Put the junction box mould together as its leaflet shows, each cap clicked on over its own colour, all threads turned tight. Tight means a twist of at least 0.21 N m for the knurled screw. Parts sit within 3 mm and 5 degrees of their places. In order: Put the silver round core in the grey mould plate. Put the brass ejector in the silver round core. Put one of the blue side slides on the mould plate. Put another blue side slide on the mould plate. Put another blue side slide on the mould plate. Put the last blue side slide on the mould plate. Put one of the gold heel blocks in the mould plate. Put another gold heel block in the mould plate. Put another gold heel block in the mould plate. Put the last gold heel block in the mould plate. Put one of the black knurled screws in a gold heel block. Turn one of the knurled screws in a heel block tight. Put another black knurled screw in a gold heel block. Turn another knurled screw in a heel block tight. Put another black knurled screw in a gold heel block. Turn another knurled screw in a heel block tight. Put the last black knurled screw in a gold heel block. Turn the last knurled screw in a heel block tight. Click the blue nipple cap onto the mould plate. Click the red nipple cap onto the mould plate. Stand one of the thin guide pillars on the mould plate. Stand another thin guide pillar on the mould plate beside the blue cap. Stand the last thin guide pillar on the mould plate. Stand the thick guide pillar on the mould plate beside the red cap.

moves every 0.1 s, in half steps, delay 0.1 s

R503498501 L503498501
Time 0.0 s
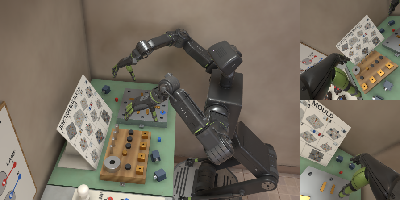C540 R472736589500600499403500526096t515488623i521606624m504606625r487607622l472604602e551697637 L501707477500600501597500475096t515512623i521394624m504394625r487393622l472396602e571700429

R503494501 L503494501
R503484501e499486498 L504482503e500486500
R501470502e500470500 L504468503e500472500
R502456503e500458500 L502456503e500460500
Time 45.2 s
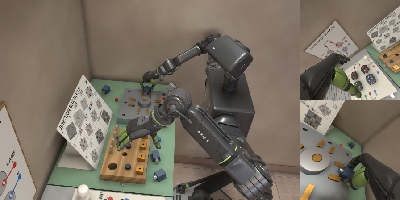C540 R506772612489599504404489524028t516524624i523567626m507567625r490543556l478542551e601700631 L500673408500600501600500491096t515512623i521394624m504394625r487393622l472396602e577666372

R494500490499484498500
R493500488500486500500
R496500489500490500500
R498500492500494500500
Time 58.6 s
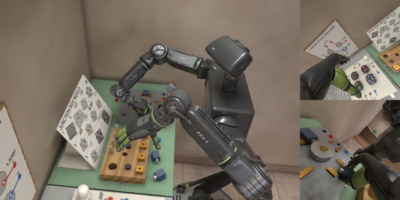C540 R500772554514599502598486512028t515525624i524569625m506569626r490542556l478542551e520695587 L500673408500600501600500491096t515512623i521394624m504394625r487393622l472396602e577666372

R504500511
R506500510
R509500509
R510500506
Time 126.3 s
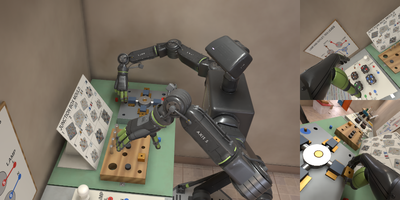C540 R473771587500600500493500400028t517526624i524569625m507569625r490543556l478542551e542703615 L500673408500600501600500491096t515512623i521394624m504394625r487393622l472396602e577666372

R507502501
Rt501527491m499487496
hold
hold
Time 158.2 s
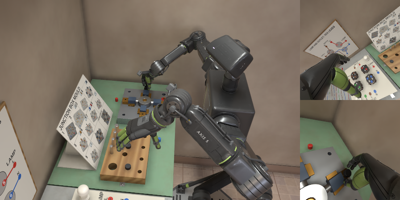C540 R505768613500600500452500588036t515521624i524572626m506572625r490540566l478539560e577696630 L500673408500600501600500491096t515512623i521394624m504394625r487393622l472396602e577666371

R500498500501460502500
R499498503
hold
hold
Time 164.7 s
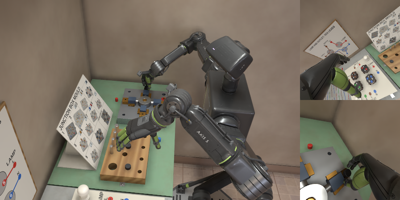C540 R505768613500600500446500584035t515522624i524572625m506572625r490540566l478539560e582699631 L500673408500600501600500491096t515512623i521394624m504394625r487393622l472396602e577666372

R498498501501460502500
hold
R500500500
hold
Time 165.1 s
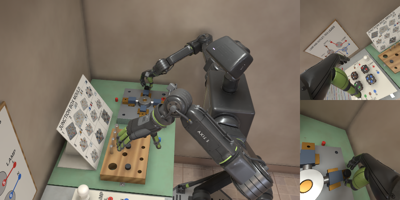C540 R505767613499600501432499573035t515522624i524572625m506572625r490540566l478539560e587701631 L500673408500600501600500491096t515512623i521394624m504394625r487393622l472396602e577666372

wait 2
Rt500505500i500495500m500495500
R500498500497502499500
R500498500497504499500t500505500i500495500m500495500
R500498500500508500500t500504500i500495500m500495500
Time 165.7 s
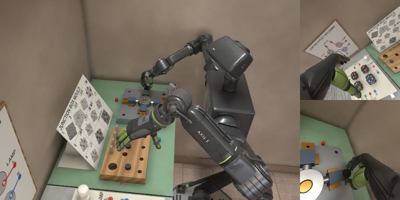C540 R505768613499600500433500574027t515526624i524568625m506567625r490540566l478539560e587701631 L500673408500600501600500491096t515512623i521394624m504394625r487393622l472396602e577666372

R500498500502516499500t500504500i500495500
R500498500500526500500t500504499i499497499m500498499
R502500499500544500500t502516495i498492497m499493497r500500498l501500498
R502500499500564500500t504527490i498488496m499488495r500500497e430478489
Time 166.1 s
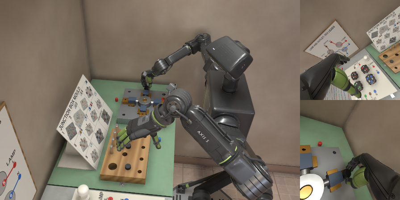C540 R505768613499600500445500584022t514528624i524565625m506565625r490540566l478539560e581699631 L500673408500600501600500491096t515512623i521394624m504394625r487393622l472396602e577666372

R500498500500582500500i498487496m499488495r500500497l501500497
R501498502500592500500t504527490i498485496m500487495r500500497
R501498502500598500500r500500497l501500497
R501498502499600498500t504526491i498487496m500489496r500500497
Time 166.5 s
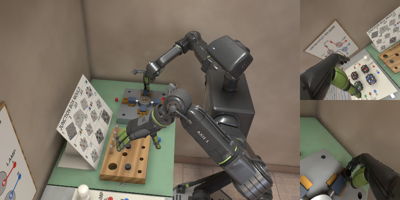C540 R505768613499600500503500600019t514529624i524564625m506563625r490540562l479539556e563696626 L500673408500600501600500491096t515512623i521394624m504394625r487393622l472396602e577666372

R500498500499600498500t503523492i498489496m499490496r500500497l500500498e436494472
R500498500500600500500t503519494i498491497m499492497r500501497l500500498
R501496502500600500500t503516495i498493497m500493497l500501498
R503496501498598501500t504515496i498493498m500494498r500501498e473504485
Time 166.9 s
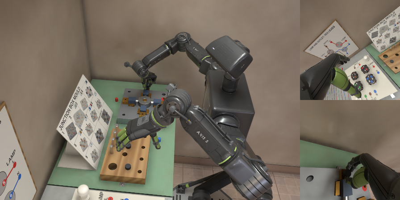C540 R505768613499600500564500577020t514529624i524564625m506563625r490540559l479539554e554696622 L500673408500600501600500491096t515512623i521394624m504394625r487393622l472396602e577666372

R503496501498598501500t504514496i498494498r500501498l500501499e479494487
R501496502498598501500t503516495i499493498l500501499
R501496502498598501500i499492498r499501499
R503496501498600501500t503517495i499491498m500493497r499502499l500501499
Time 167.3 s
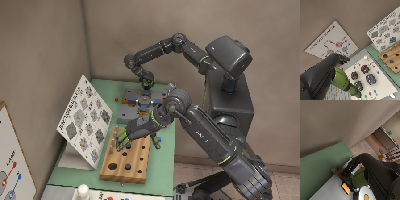C540 R505768613500600500600500505020t515529624i524565625m506564625r490542556l478541552e549697619 L500673408500600501600500491096t515512623i521394624m504394625r487393622l472396602e577666372

R503496501500600500500t503518495m500492497l500501499
R503496501500598500500
R503496501499598503500t503517495m500493497
R503496501499598503500t503516495i498492497
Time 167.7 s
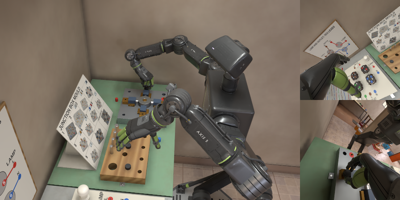C540 R505768613500600500577500437020t514529624i524564626m506564625r490543556l478542551e555700623 L500673408500600501600500491096t515512623i521394624m504394625r487393622l472396602e577666372

R503496501498600501500t503515496
R502496499498598501500i498493498m499494498
R502496499498584501500
R503496498499568503500t503517495i499492498m500493497
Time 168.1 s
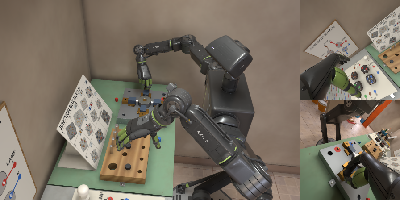C540 R505768613500600500516500401021t515528624i524565625m506564625r490543556l478542551e569701628 L500673408500600501600500491096t515512623i521394624m504394625r487393622l472396602e577666372

R503496498501540502500
hold
hold
Rt503512497i499494498m500495498
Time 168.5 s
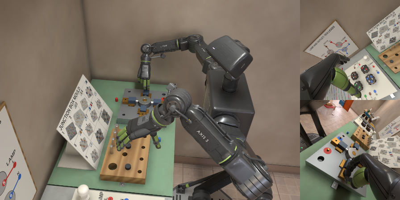C540 R505768613500600500492500400020t514529624i524564625m506564625r490543556l478542551e574701630 L500673408500600501600500491096t515512623i521394624m504394625r487393622l472396602e577666372

Rt501504499i500498499m500498499
R502496499500496500500t500499500i500501500m500501500
R502496499500490500500t500497500i500503500m500503500
R503496498500480500500t500495500i500505500m500505500
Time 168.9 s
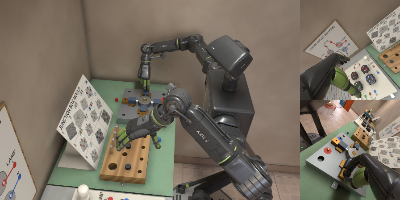C540 R505768613500600500493500400023t514527624i524565625m507565625r490543556l478542551e574701630 L500673408500600501600500491096t515512623i521394624m504394625r487393622l472396602e577666372

R502498499501470502500t500494500i499506500m500507500r500498504l501498504
R500500500501452502500t501496500m500505500l500499503
R501500497500432500500t501499500r500498507l501498506e440496483
R501498497502412499500r500500504l500500503
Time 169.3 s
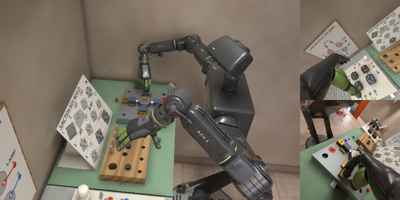C540 R505768613499600500516500401035t514521624i524571625m507572625r490541559l478540554e568702628 L500673408500600501600500491096t515512623i521394624m504394625r487393622l472396602e577666372

R500496500503398501500r500500504l500500503
R500498500502390499500l500500502e436492467
R502498499502388499500r500500502
R502498499503390501500
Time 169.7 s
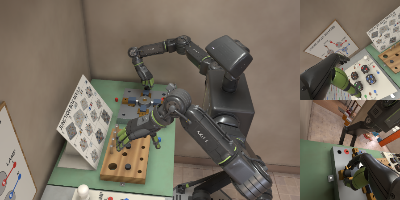C540 R505768613499600499584500445035t515522624i523572625m507572625r490541564l478540558e551700621 L500673408500600501600500491096t515512623i521394624m504394625r487393622l472396602e577666372

R504498500503390501500r500499501l501500501
R503498501502390499500r500499501e489484492
R503498501502390499500
R503498501503390501500
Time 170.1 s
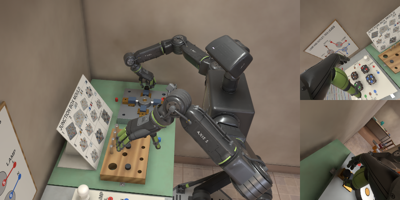C540 R505768613499600500597501524035t515522624i523572625m507572625r490540566l479539559e550697620 L500673408500600501600500491096t515512623i521394624m504394625r487393622l472396602e577666372

R503498501503390501500
R503500501502390499500e539486520
R503498501502390499500
R503498501500392500500
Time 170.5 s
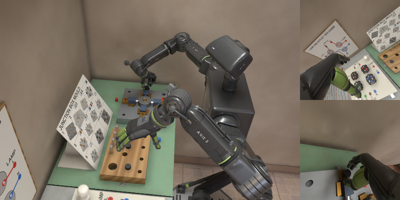C540 R505768613499600500548500588035t515522624i523572625m507572625r490540566l479539559e558695624 L500673408500600501600500491096t515512623i521394624m504394625r487393622l472396602e577666372

R503500501500392500500
R503500501500390500500
R502500499500392500500
R500498500501408502500
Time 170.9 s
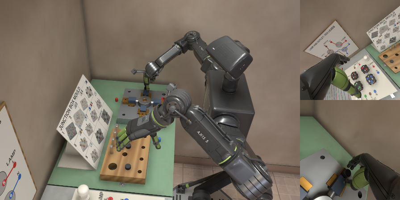C540 R505768613500600500478500598035t515522624i523572625m507572625r490540566l479539559e571696629 L500673408500600501600500491096t515512623i521394624m504394625r487393622l472396602e577666372

R501498502501430502500
R501498502501462502500
hold
R500500500498498501500
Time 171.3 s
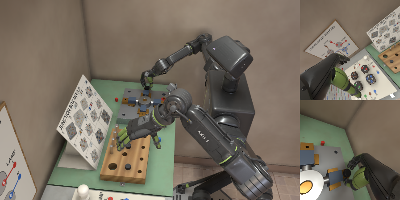C540 R505767613499600501432499573035t515522624i523572625m507572625r490540566l479539559e587701631 L500673408500600501600500491096t515512623i521394624m504394625r487393622l472396602e577666372

hold
hold
hold
hold
hold
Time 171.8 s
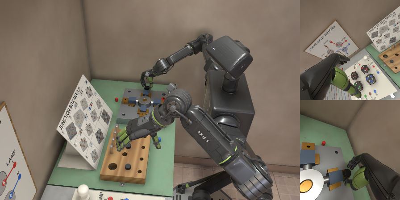C540 R505768613499600500432499573035t515522624i523572625m507572625r490540566l479539559e588701631 L500673408500600501600500491096t515512623i521394624m504394625r487393622l472396602e577666372

R500500500
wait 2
R500498500
hold
Rt500505500i500495500m500495500
R500498500500502500500
R500498500500504500500t500505500i500495500m500495500
R500498500500506500500t500499500i500495500m500495500
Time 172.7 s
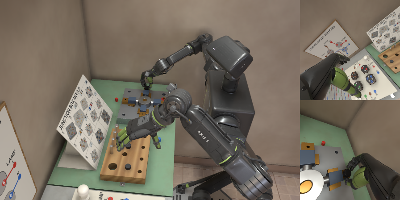C540 R505768613499600500433500574027t515525625i523567625m507567625r490540566l479539559e587701631 L500673408500600501600500491096t515512623i521394624m504394625r487393622l472396602e577666372

R500498500500510500500t501504499i500498499m500499499
R500498500500520500500t502514496i499495498m499495497r500500498l500500499
R500500500500536500500t503525492i499490496m499490495r500500497l500500497
R500498500500554500500t503529489i498486496m499487495
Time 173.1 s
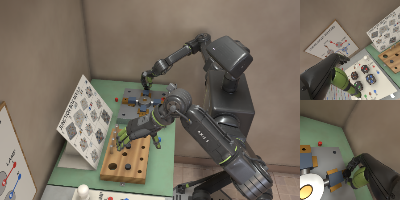C540 R505768613499600500442500581021t515528624i523565625m506565624r490540565l479540559e585700631 L500673408500600501600500491096t515512623i521394624m504394625r487393622l472396602e577666372

R501498502500572500500r500500497l501501498
R501498502500588500500t504529489i498485495m500487495r500500497l501501498
R501498502499598498500l501501498e409484473
R501498502499600498500t504528489m500488495r500501497l500500498
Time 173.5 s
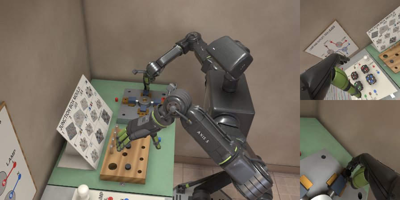C540 R505768613499600499504501600019t514529624i524564625m506563624r490540561l479541555e566697627 L500673408500600501600500491096t515512623i521394624m504394625r487393622l472396602e577666372

R500496500502600499500t504526490i498487496m500489496l500500498
R501498502500600500500t504525491i498488496m499490496r500501497l500500498
R501498502499600498500t504523492i497489496l500501498
R501496502499600498500t505522493i497490497m499490496r500501498l500501498e459492477
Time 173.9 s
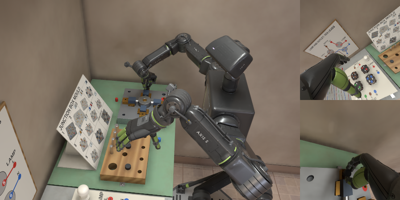C540 R505768613499600500570500571019t513529623i524564625m506564624r490541557l478541552e553698622 L500673408500600501600500491096t515512623i521394624m504394625r487393622l472396602e577666372

R501496502498600501500t505521494m500491497
R501496502498600501500r500501499
R503498501498598501500t504520494r500501499
R503498501500598500500t504518494i499490497m500492497
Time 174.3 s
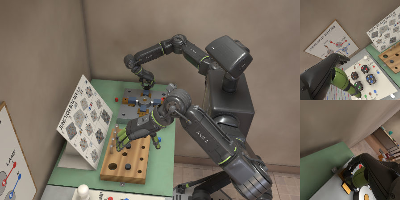C540 R505768613499600500600501505020t514529624i523565625m506564625r490542556l478542551e549698619 L500673408500600501600500491096t515512623i521394624m504394625r487393622l472396602e577666372

R503498501498600501500t503517495e513506507
R503498501498600501500t503516495i499491497m500493497
R503496501498598501500
R502496499498598501500i498491497
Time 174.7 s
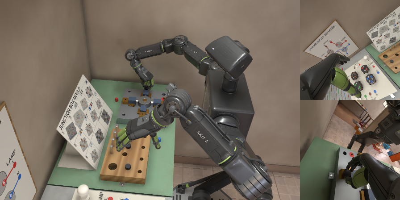C540 R505768613499600500577501437020t514529624i524564625m506564625r490542556l478542551e554700622 L500673408500600501600500491096t515512623i521394624m504394625r487393622l472396602e577666372

R502498499498598501500
R502496499498598501500t503517494i498490497
R502496499500592500500t502515495i498491497m500494497
R502496499500578500500t503518494i498490497m500493497
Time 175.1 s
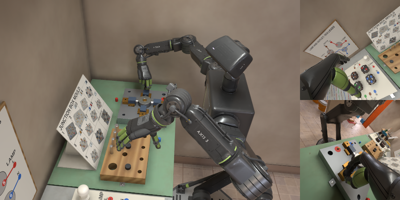C540 R505768613499600500524500403020t515529624i524565625m506564625r490542556l478542551e564701627 L500673408500600501600500491096t515512623i521394624m504394625r487393622l472396602e577666372

R502496499498554501500
R502496499498526501500t502516495i499491497m500494498
hold
R501496497
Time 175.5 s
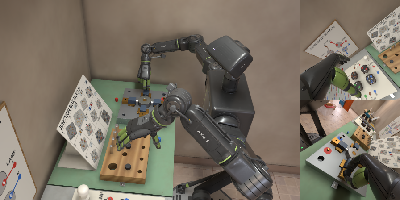C540 R505768613500600500491500400020t514529624i524564625m506564625r490542556l478542551e574702630 L500673408500600501600500491096t515512623i521394624m504394625r487393622l472396602e577666372

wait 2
Rt502514496i499493498m500495498
R501496497500498500500t501505499i499498499m500498499
R501496497500494500500t500499500i500501500m500501500
R502496499500492500500t500497500i500503500m500503500
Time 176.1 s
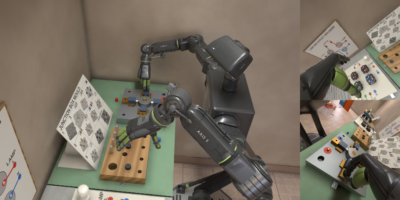C540 R505768613500600500493500400021t515528624i524565625m506564625r490542556l478542551e574702630 L500673408500600501600500491096t515512623i521394624m504394625r487393622l472396602e577666372

R502496499500482500500t500495500i500505500m500505500
R502498499500470500500t500495500i500506500m500506500r500500503l500498504
R502500499500450500500i500504500r500499504l500499503
R502500499501432502500r500498507l501498506
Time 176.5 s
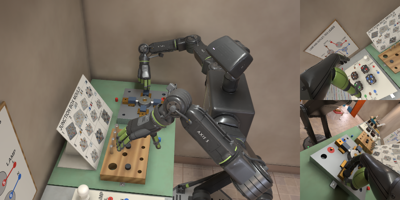C540 R505768613499600500516500401034t515522624i524571625m506571625r490542558l478540554e568702628 L500673408500600501600500491096t515512623i521394624m504394625r487393622l472396602e577666372

R500498500503412501500r500499504
R500498500502398499500r500500504l501499504e423492470
R502498499502390499500m501501500r500500502
R502498499503390501500r500500502
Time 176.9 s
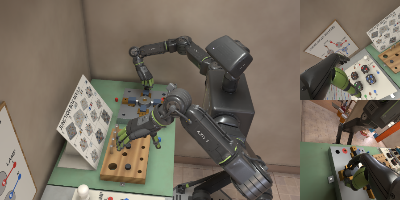C540 R505768613499600499578500437035t515522624i524572625m506571625r490541564l479539559e554701622 L500673408500600501600500491096t515512623i521394624m504394625r487393622l472396602e577666372

R502498499503390501500r500500502l500500501
R503498501504390500500e475476484
R503498501503390498500r500499501
R503498501502390499500e499476498
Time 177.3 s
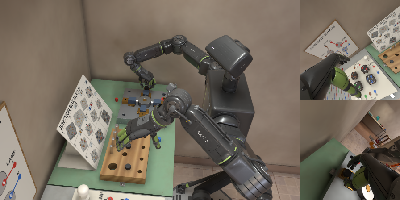C540 R505768613499600500599501514035t515522624i524572625m507572625r490541566l479539560e549697619 L500673408500600501600500491096t515512623i521394624m504394625r487393622l472396602e577666372

R503498501502390499500
R503498501500390500500
R504498500500390500500
R503500501500390500500
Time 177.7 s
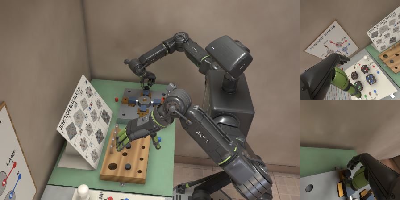C540 R505768613499600500557501582035t515522624i524572625m507572625r490540566l479539560e555694622 L500673408500600501600500491096t515512623i521394624m504394625r487393622l472396602e577666372

R503500501503390501500
R503500501503390501500
R502498499500390500500
R502500499500394500500
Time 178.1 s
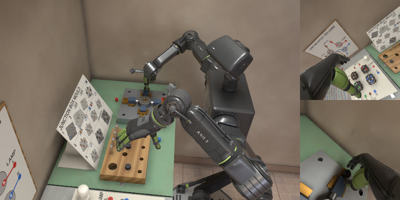C540 R505768613500600500488500599035t515522624i524572625m507572625r490540566l479539560e566695627 L500673408500600501600500491096t515512623i521394624m504394625r487393622l472396602e577666372

R501500502500410500500
R501498502501430502500
R501498502499460503500
hold
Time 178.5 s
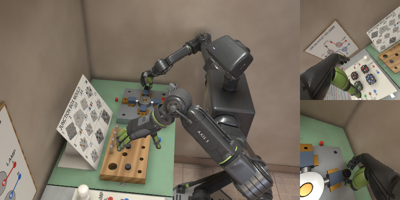C540 R505768613499600500432499573035t515522624i524572625m507572625r490540566l479539560e587700631 L500673408500600501600500491096t515512623i521394624m504394625r487393622l472396602e577666372

hold
hold
R501500502500502500500t500509500i500491500m500491500
Rt501507499i499497500m500497500r500500499l500500499
